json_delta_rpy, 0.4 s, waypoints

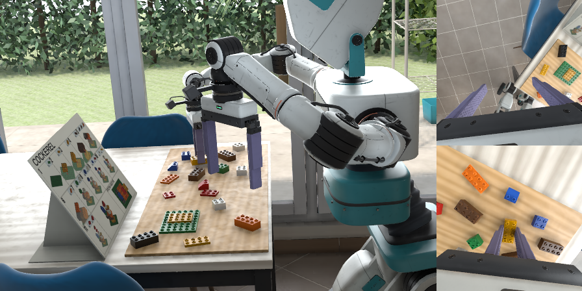R 482 -464 33, 0 0 -100, 21 -98 0, 31. L 380 295 246, -1 0 -100, 62 -78 -1, 128. Base. Camera 387 1606 733, 1 -95 -30, -100 1 -7

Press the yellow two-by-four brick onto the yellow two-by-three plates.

{"right": {"position": {"x": 7.1, "y": 61.7, "z": 31.3}, "rotation": {"roll": -0.1, "pitch": 0.0, "yaw": -2.0}, "grip": 0.16}, "left": {"position": {"x": -0.1, "y": 0.1, "z": 0.0}}}
